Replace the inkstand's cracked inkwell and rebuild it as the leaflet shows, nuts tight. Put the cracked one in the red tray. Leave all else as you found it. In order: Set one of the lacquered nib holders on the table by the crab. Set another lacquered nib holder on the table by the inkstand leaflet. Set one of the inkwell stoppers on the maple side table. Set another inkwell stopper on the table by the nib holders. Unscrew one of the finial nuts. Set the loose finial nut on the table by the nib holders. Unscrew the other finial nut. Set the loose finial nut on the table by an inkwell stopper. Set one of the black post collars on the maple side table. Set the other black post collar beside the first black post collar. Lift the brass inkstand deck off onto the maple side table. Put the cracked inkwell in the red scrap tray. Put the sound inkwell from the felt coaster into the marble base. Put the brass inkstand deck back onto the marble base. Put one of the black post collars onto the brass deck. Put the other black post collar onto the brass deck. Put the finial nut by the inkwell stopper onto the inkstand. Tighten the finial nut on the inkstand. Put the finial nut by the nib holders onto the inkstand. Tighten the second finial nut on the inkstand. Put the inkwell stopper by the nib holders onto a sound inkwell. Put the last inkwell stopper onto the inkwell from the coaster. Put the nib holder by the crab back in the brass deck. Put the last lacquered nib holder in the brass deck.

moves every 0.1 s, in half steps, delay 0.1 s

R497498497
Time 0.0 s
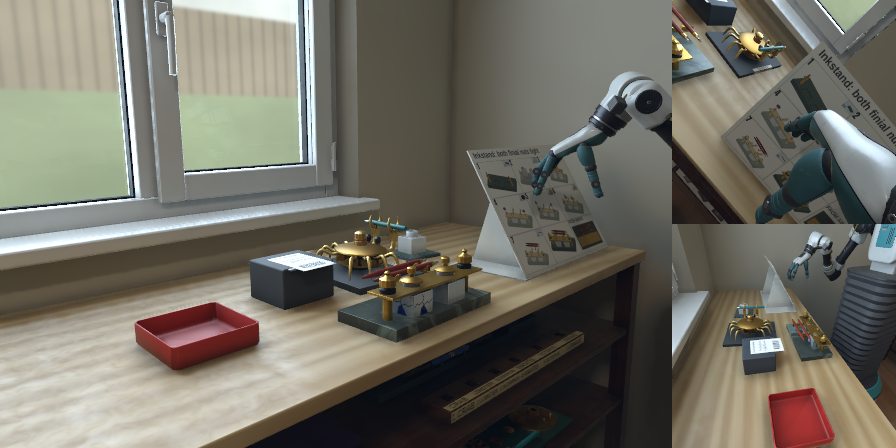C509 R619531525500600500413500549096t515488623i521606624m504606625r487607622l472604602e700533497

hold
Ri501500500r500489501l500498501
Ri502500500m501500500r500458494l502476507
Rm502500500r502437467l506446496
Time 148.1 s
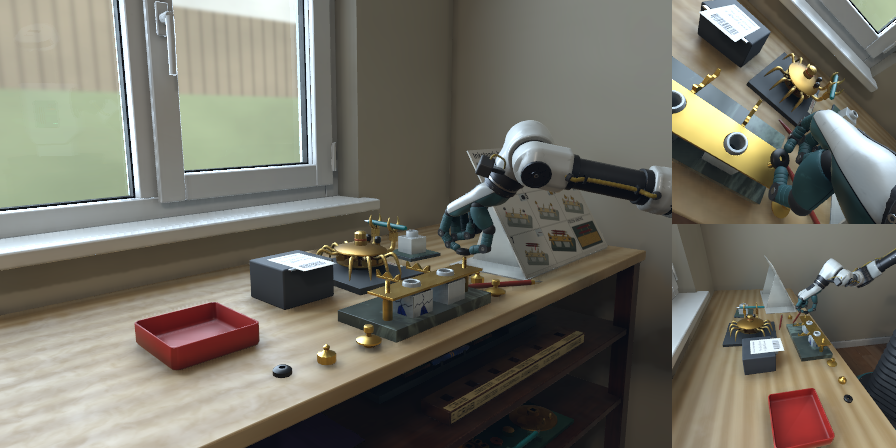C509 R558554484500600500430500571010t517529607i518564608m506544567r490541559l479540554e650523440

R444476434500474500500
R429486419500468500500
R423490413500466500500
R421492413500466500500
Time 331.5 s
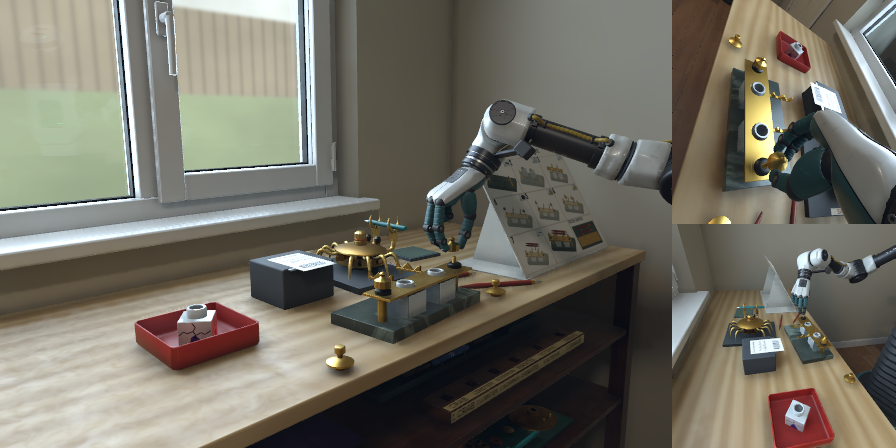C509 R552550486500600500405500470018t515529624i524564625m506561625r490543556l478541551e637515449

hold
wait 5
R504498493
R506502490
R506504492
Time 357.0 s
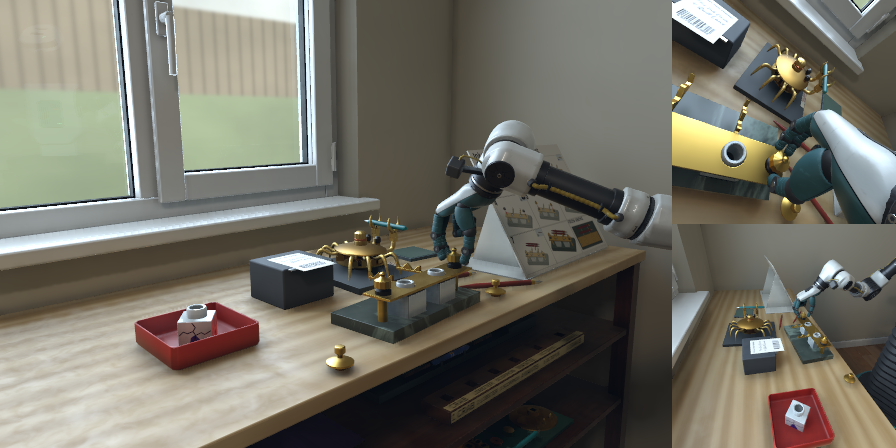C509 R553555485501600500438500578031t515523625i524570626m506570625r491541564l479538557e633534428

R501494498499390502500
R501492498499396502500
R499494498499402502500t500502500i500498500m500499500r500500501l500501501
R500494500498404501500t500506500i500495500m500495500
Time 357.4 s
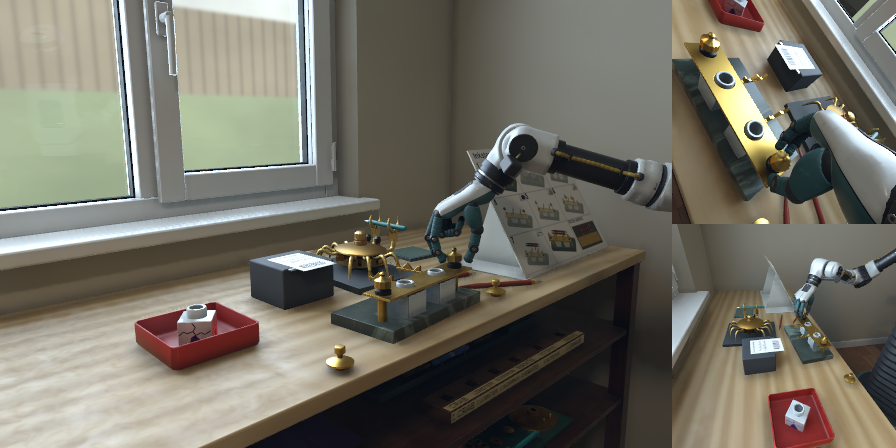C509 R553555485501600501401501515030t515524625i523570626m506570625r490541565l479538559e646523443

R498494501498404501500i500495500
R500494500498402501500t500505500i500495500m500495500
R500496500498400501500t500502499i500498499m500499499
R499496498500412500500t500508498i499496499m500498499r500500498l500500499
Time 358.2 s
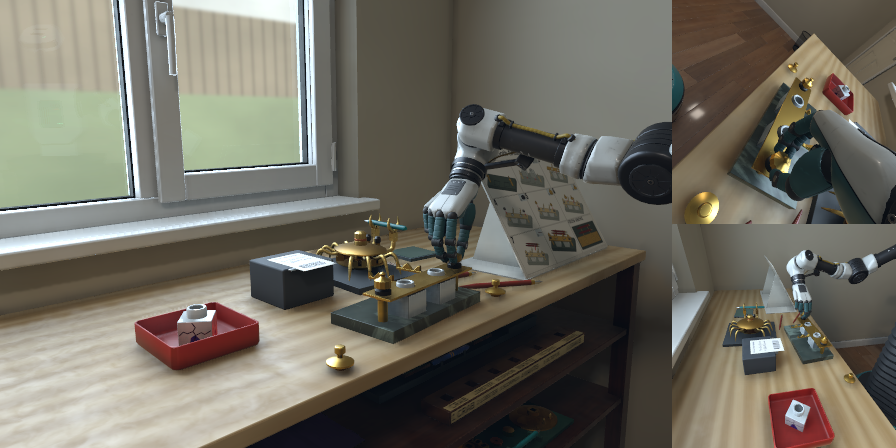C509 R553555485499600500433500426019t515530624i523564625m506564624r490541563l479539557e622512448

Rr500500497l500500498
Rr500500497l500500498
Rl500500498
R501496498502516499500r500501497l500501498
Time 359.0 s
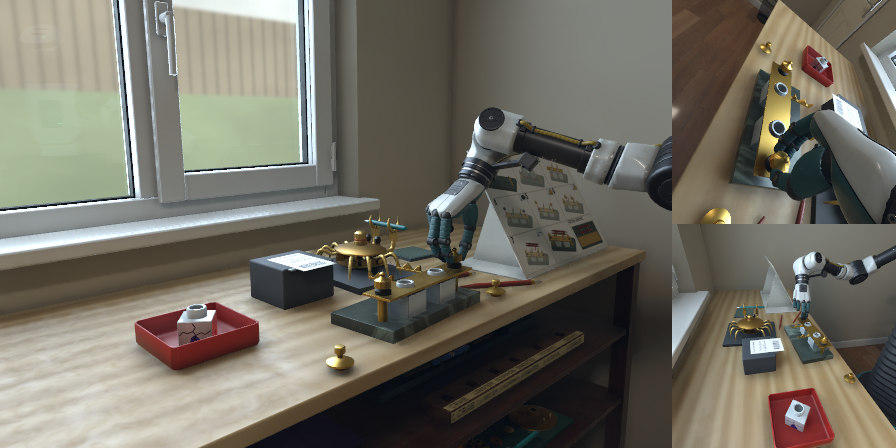C509 R553555485501600500410501457018t515531624i524564625m506564625r490541557l478541552e632515448

R501496496501596502500
R499496496501596502500
R499496496500600500500
R499496498500604500500
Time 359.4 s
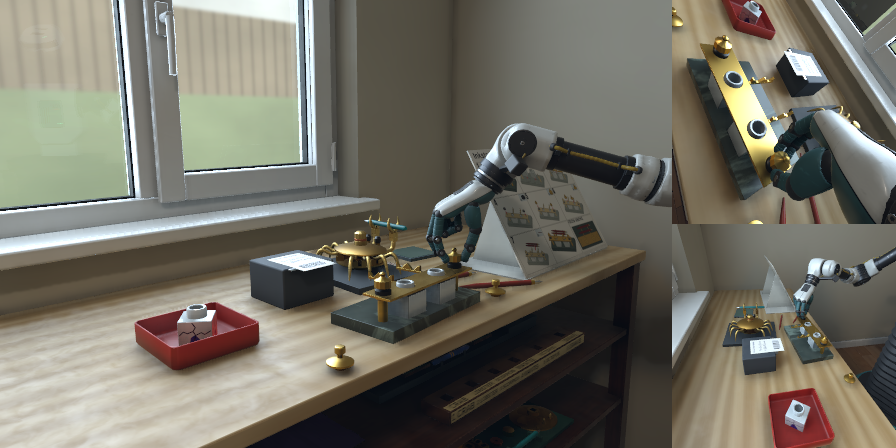C509 R553555485500600500402500521018t514531624i524564625m506564625r490542556l478542551e646521445

R499496498500610500500
R499494498500616500500t504514496m499494497r500501500
R499496498500620500500
R499496498501620498500
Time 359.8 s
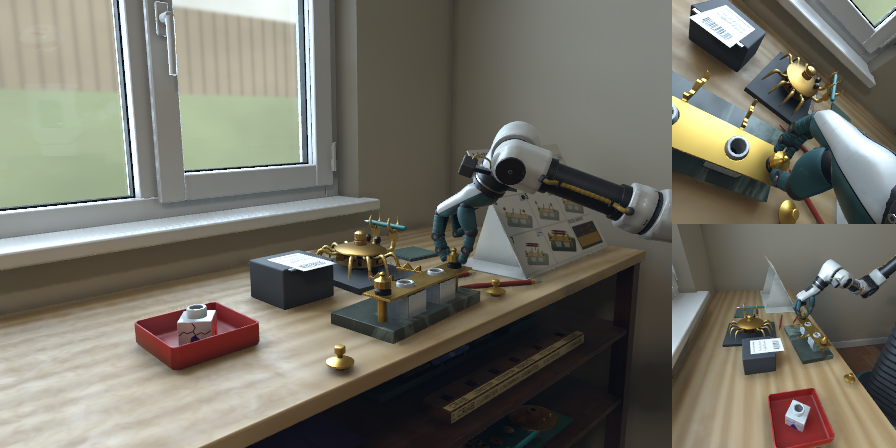C509 R553555485499600499443500582018t515531624i524564625m506564625r490543556l478542551e637532431

R499494498501622498500m500496499
R499494498499622496500t502513496
R499496498499622498500t501507498i500497499m500498499
R500494500499620498500t500499500i500501500m500500499
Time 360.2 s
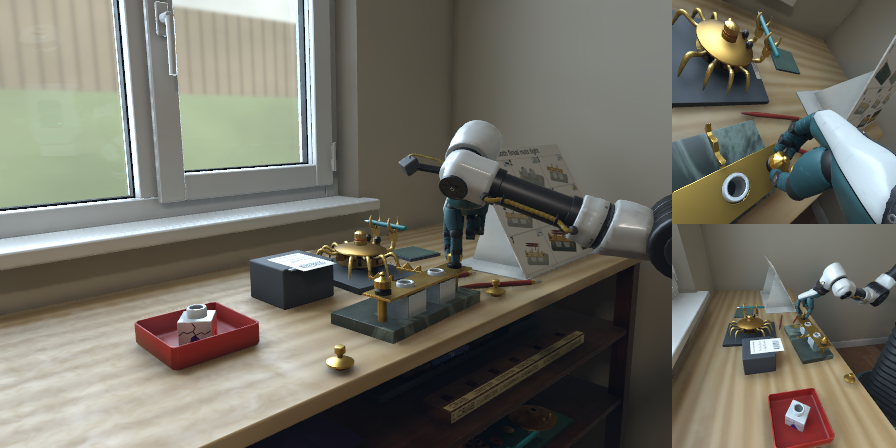C509 R553555485499600500522501598018t515530624i523564625m506563625r490543556l478542551e615534419

R501494498501564498500t501498500i500503500m500502500
R501494498499476496500t501496500i500505500m500504500
R505498495499408496500m500504500
R505496497499384498500t500497500i500503500
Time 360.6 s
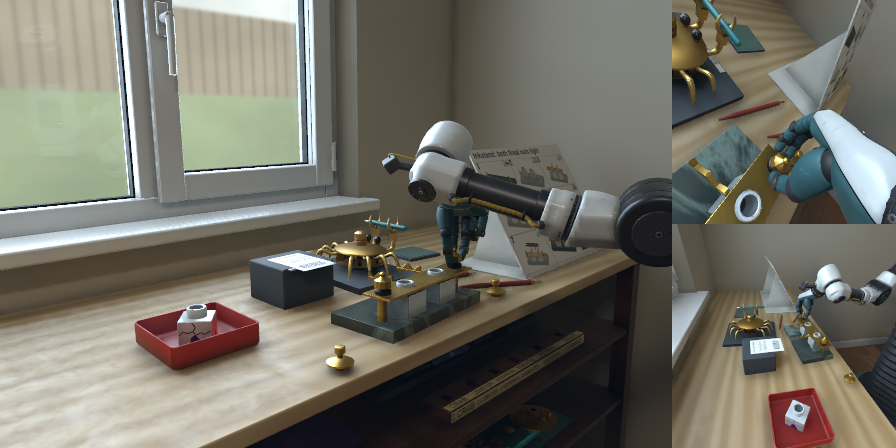C509 R553555485500600500542500591025t515526624i524567625m506566624r490543556l478542551e605528418

R503496497500380500500r500498504l500500503
R499496498500380500500m500501501r500499504l500499504
R499496498500380500500r500498507l501497504
R499496496500380500500l501498504
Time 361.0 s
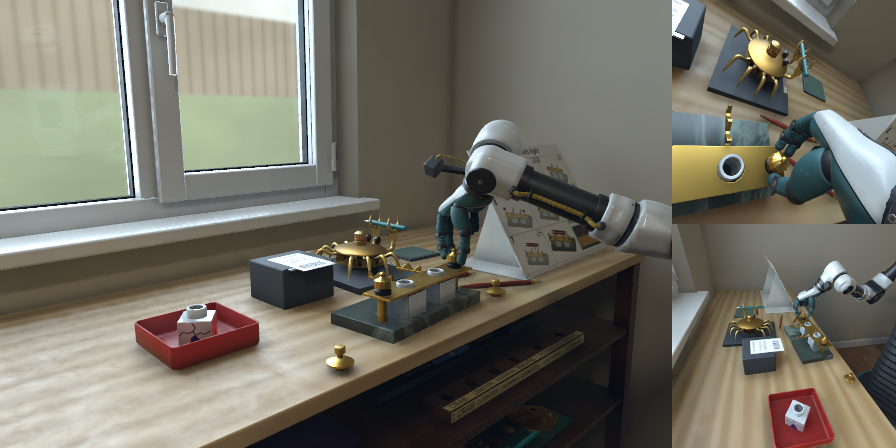C509 R553555485500600500463500593030t515524624i524569625m506569625r490541560l478541554e625535423

R501496498498382501500m501501500r500499505l501499504
R501496498498386501500r500500502l500500503
R501496498499392502500r500500502
R501496498499400502500
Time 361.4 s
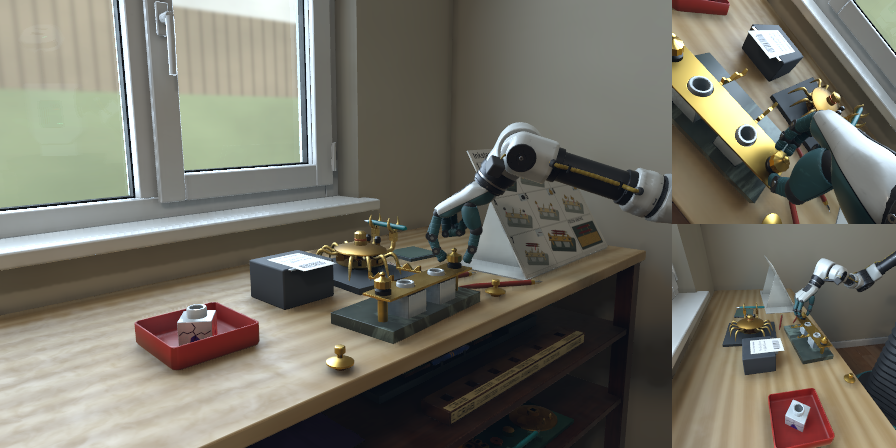C509 R553555485501600501408501538030t515524624i524569625m507570625r490540565l479539559e644527439

R500496500498404501500t500505500i500496500m500495500
R501496502498404501500
R500496500498404501500t500505500i500496500m500495500
R500494500498402501500t500501500m500499500
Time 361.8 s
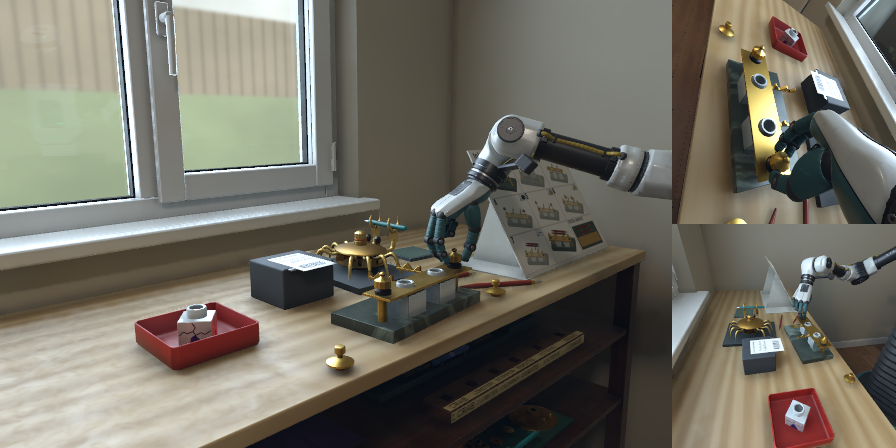C509 R553555485500600501404501473023t515528624i524566625m507566625r490540566l479539559e641518447

R499494498500408500500t500504499m500498499r500500499
R501494496500466500500t501510497i499496499m499496498r500500497l500500498
R503496495500542500500t501513496i499494498m499494497l501500497
R505496497500588500500r500500497
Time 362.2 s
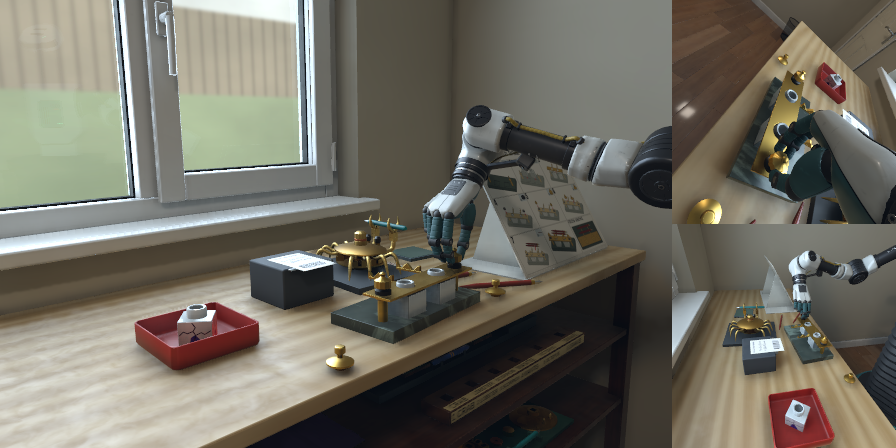C509 R553555485500600500422500438019t515530624i523565625m506563624r490540564l478539558e625513448

R503494495500598500500t502513497i499494499m500495499r500500497l501501497
R501494496500596500500r500500497
R499496496501596502500t503511497i499493498m500493498r500500497l500500498
R499496496501598502500r500500497l500500498
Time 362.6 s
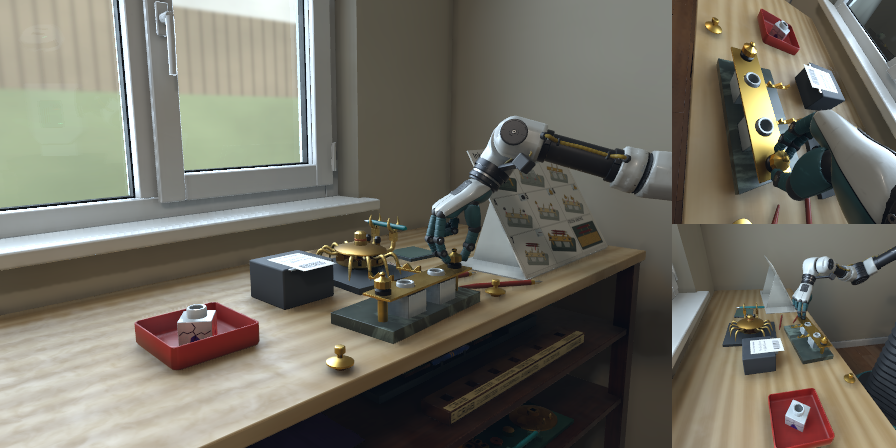C509 R553555485501600500400501498018t514531624i524565625m506564625r491540561l479540555e643518447

R499496496501604502500
R499496496501610502500m500494498r499501498l500501498
R499496496502614499500
R499496498502618499500
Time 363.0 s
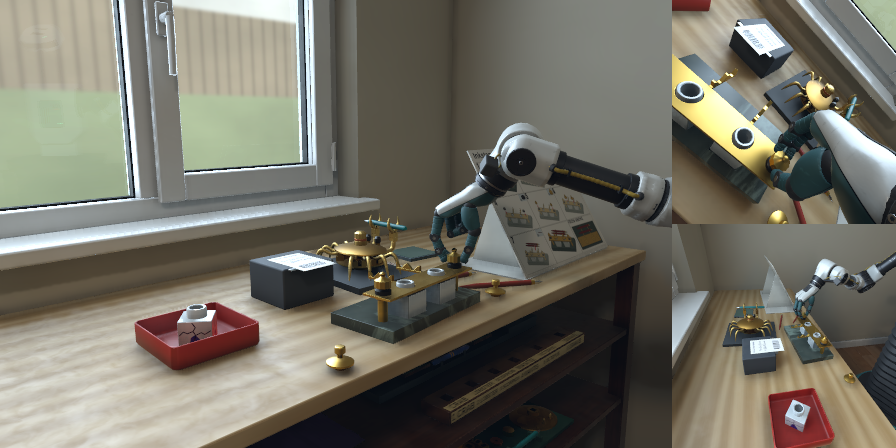C509 R553555485499600499422500563018t514531624i524564625m506563625r490541558l479540552e643528437

R499496498501622498500t503513497i499495499r500501499l500501499
R499496498501622498500
R498496499501622498500
R498496499502622499500t502509498i499496499m500497499
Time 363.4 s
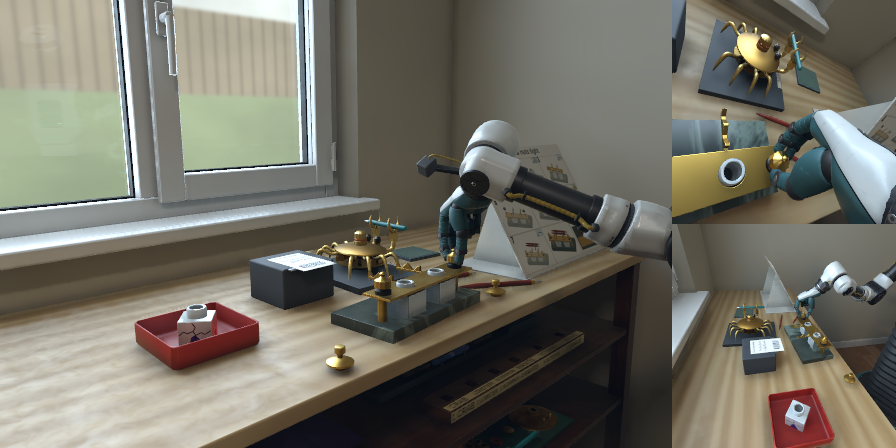C509 R553555485499600499493501600018t514530624i524564625m506563625r490541557l478542551e623535422

R499496498502620499500t501502500i500499500m500499500
R499494498501594498500t501499500i500502500m500502500
R499494498501512498500t501497500i500504500m500504500
R501496498499432498500t501496500i500505500m500504500
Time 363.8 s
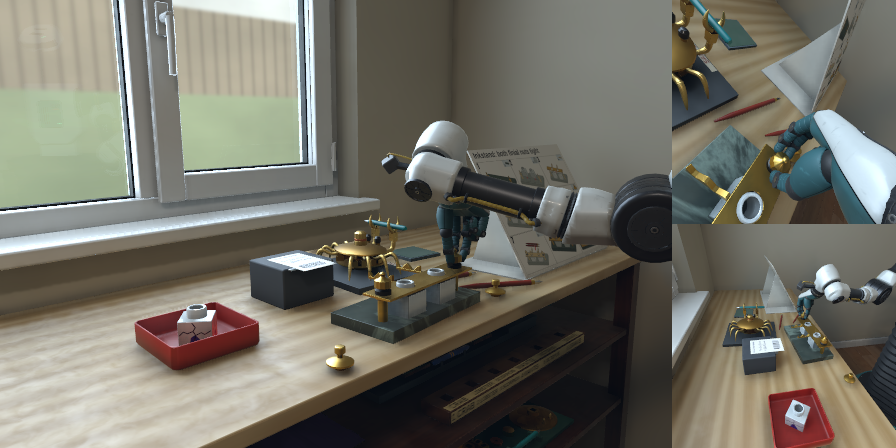C509 R553555485500600500558500581022t514528625i524565625m506565625r490542557l478542551e603527418

R505496497500390500500i500503500
R505494497502382499500m500502500r500499502l500499501
R501494498502380499500t500498500i500501500m500502500r500500504l500500503
R499496498500380500500r500499503l500499503
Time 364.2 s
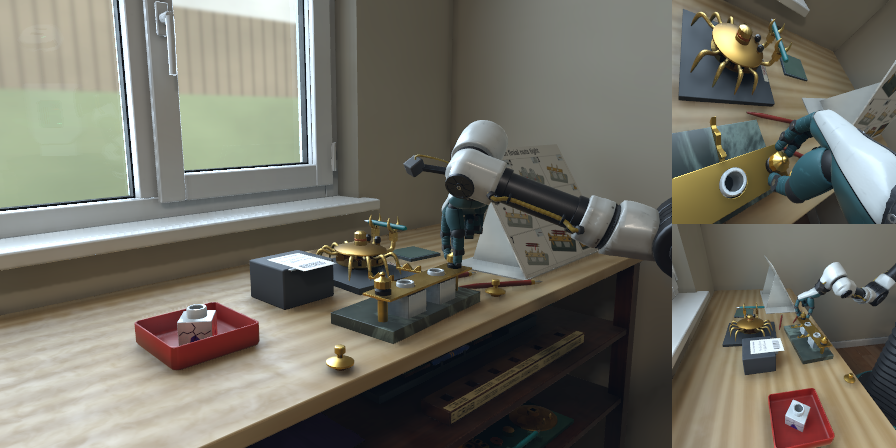C509 R553555485500600500491500600029t515525625i524569625m506568625r490541558l478541552e617534420

R500494500501380502500r500499506l501497504
R501496498501382502500l501498504
R501496498501386502500r500500504l501499503
R501494498498388501500
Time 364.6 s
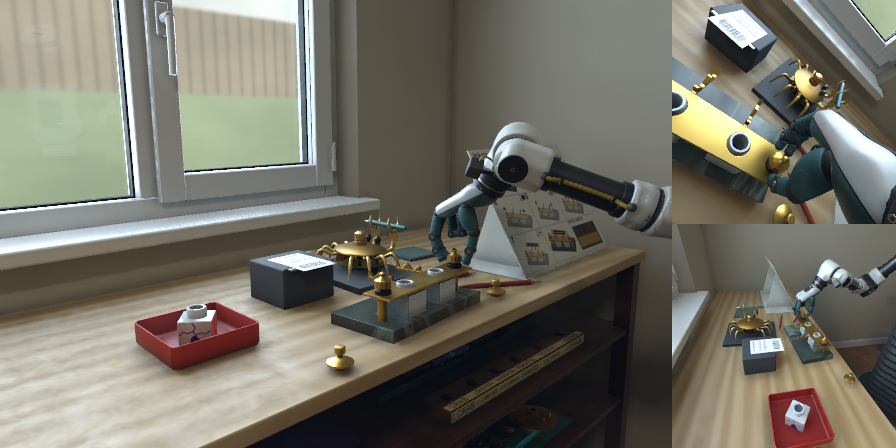C509 R553555485501600501421500561031t515524625i524570625m506569625r490540564l479539557e639531433

R499494498498396501500r500500501l500500502
R500494500499400502500t500505500i500497500m500497500r500500501
R500496500499406502500t500506500i500495500m500496500
R501494502498406501500t500506500m500496500
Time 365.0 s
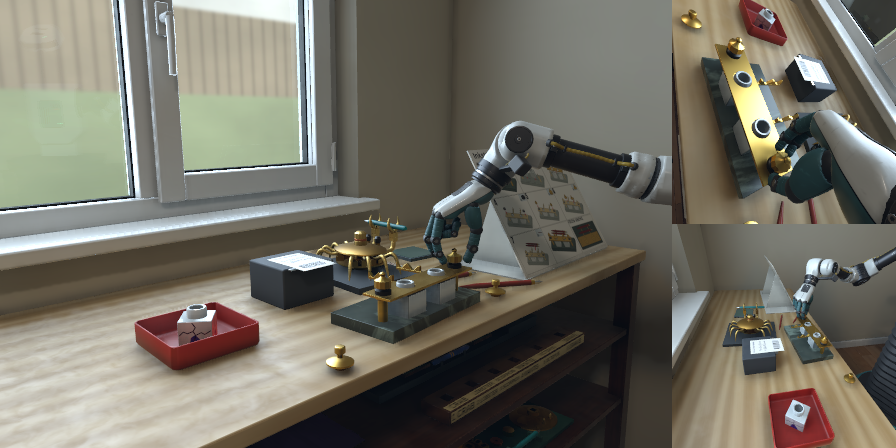C509 R553555485500600501400500495027t515526625i524568625m506568625r490540566l479539559e645520445

R500494500498404501500t500504500i500495500m501495500
R500494500500398500500t501504499i500498500m500499500
R499494498500418500500t501509497i499496499m500497499r500500498l500501498
R500494494500454500500t501514495i499493497m500495497r500500497l501500497
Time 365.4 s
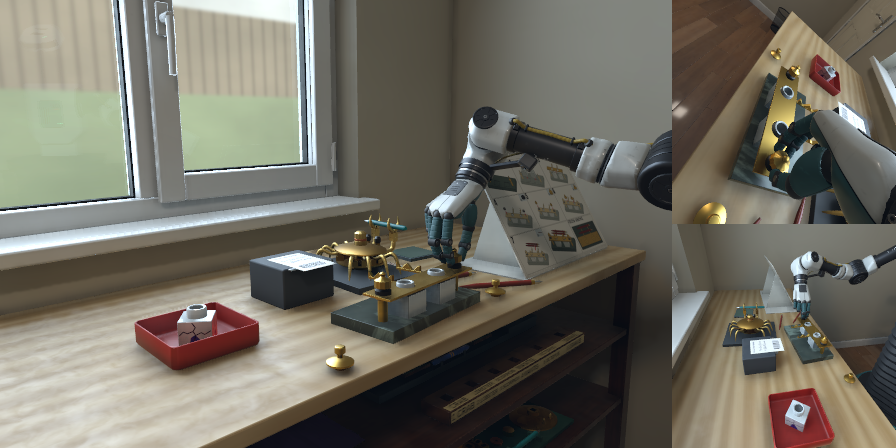C509 R553555485500600500424500435020t516530625i524565626m506565625r490540566l479539559e629514448

Ri499494498r500500497l501501497
Rt500515496i499493498m500495498r500500497l501501497
Rr500500497
R501494496500508500500t501517495i499492498m500493498r500500497l500500498
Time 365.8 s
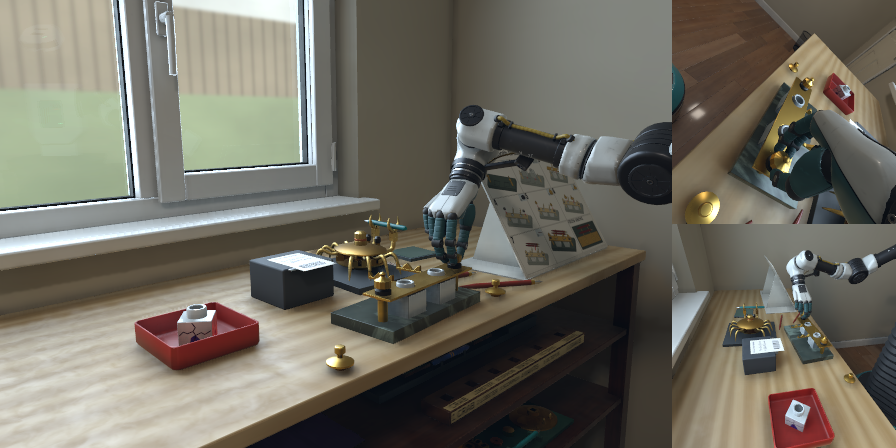C509 R553555485500600500433500426018t515531624i524564625m506564624r490540562l479540555e621512448

R501494498502542499500t502522493i499490497m500491497r500500497l500500498
R501494498502578499500t503523492l500500498
R501494498500596500500i498490497r500501498l500501498
R501494496499598502500t503520493i498491497r500501498
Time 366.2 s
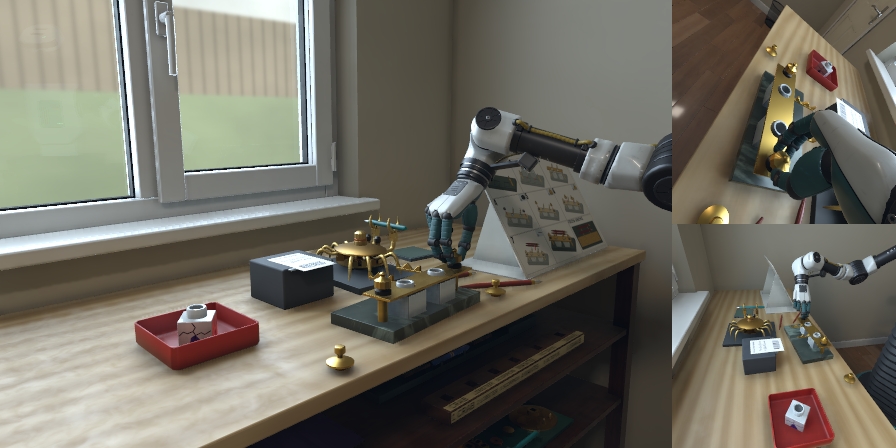C509 R553555485501600501412501452017t514531624i524563625m507564625r490540559l479540553e631515448

R499494496501596502500t504518494m499492497l500501499
R499494496502596501500i498492498r499501499l500501499
R499494496501598502500t504517495
R499494496501602502500r500501499
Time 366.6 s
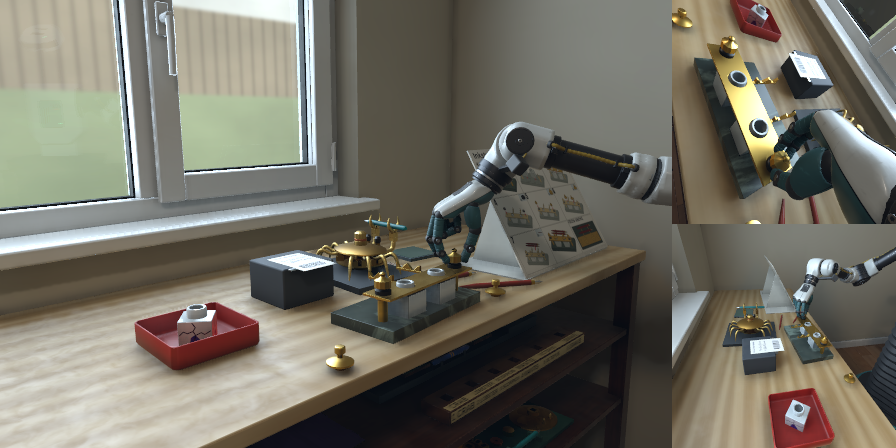C509 R553555485501600500401501516018t514531624i524564625m506564625r490541557l478542551e645520445

R499496498502608499500r500501499
R499496498502614499500t503516495m500494497r500502499
R499494498502620499500t503515496i499492498m500494498
R499494498502622499500i499493498m500495498
